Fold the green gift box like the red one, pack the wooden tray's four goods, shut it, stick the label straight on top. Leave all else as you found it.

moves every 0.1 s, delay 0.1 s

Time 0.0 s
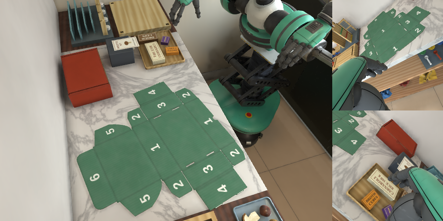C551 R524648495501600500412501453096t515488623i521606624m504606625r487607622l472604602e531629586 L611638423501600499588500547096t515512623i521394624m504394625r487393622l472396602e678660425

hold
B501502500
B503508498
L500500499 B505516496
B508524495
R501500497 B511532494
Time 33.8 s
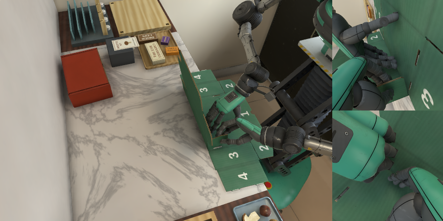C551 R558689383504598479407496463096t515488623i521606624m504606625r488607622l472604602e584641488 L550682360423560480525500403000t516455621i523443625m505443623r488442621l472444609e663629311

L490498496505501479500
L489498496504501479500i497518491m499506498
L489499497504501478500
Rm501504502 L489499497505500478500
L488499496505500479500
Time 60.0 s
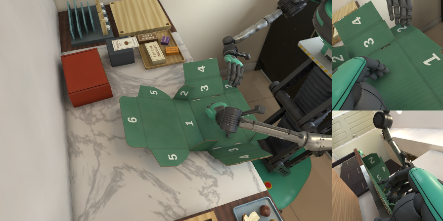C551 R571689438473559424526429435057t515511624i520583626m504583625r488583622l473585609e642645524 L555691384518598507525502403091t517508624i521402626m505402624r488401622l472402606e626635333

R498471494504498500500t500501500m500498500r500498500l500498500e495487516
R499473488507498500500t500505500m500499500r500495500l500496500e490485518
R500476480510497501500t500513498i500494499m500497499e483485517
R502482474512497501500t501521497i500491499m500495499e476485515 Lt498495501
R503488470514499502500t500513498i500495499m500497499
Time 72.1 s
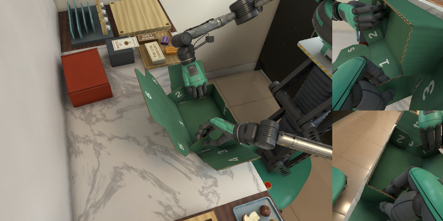C551 R537683420524597506526500403000t516540624i523551625m505553626r487554623l472550610e580636492 L536680356433571478531500405000t516457621i519445625m503445624r488445623l472447609e652634317

L509508501495500518500
L508509500495499517500
L507509500496499514500
L505509499497499511500
L502509499497499509500
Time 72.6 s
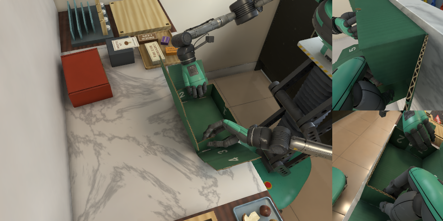C551 R537683420524597506526500403000t515540624i523551625m505553626r487554623l472550610e580636492 L540682357416547473530500405000t515457621i519445625m503445624r488445623l472447609e663639320

L501509498498499507500
L501510498498499505500t503477488m501508496r501507497
L501512497498499504500
Lt504475487i501517492m501507496
L502512497
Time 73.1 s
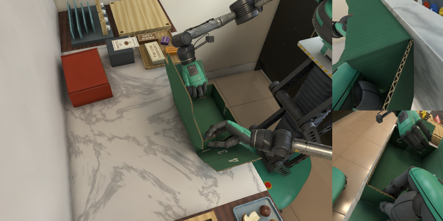C551 R537683420524597506526500403000t515540624i523551625m505553626r486554623l472550610e580636492 L540683358413540472531501405000t515457621i520445625m503445624r488445623l472447609e665641322

L501512497498500504500
Li492514493
hold
hold
Li499517493m501507497
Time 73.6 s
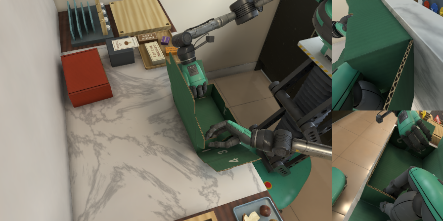C551 R537683420524597506526500403000t515540624i523551625m505553626r487554622l472550610e580636492 L540683358413540472531501405000t516457622i520445625m504445624r488445623l472447609e665642322

hold
R502507501
R502505501 L501512497
R502504501t501517493i498490496m500496498r501497499
Rt499500500i500499500m500499500r500501500
Rt500499500i500501500m500501500l500501500
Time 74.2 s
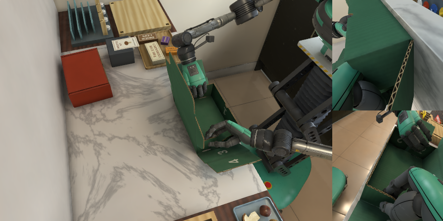C551 R537683420524597506526500403000t515540624i523552625m505553626r487554623l472550610e580636492 L540683358413540472531501405000t516457622i522445625m504445624r488445623l472447609e665641322

Rt500499500i500502500m500502500r500502500l500502500
Rt500499500i500502500m500503500r500503500l500503500
Rt501498500i500503500m500503500r500503500l500504500
Rt500492500i500509500m500508500r500508499l500510500
Rt500494500i499508500l500513500
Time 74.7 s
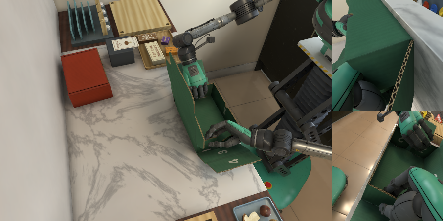C551 R538684421524597506526500403005t515536624i523555625m505557626r487558622l472554610e581636492 L540683358413540472531501405000t516457622i522445625m504445624r488445623l472447609e665641322

R499500499m499504500r501505499l500509500
Rl501505500
R499492500500499502500t500496500i499504500m499504499r501504500l501505500
R500476501499498506500t500495500i499505500m500505499r500504500l500505500
R500464503497497509500m500504500
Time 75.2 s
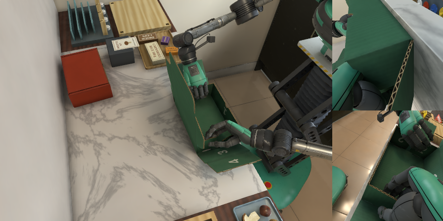C551 R538681421521598506527500404020t515529624i521565625m504565625r488566621l473567610e581636495 L540683358413540472531501405000t516457622i522445625m504445624r488445623l472447609e665641322

R499461507497496510500
R497465517493498507500
R495474532487500502500
R493482545482502499500
R491485552480502499500
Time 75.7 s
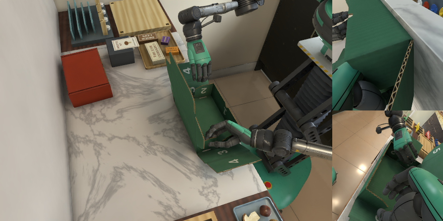C551 R536663431509599491530489405026t515526624i521568626m504567626r487568621l472570610e586633510 L540683358413540472531501405000t516457622i522445625m504445624r488445623l472447609e665641322

R490491553482502499500
R489499551487502498500
R489508545492501498500
R489513535
R492512522
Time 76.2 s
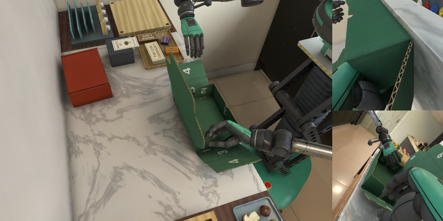C551 R531661457510594466526465410026t515526624i521568626m504567626r487568621l472570610e593632520 L540683358413540472531501405000t516457622i522445625m504445624r488445623l472447609e665641322

R496506509
R498502501
hold
R499501499500500500500
hold
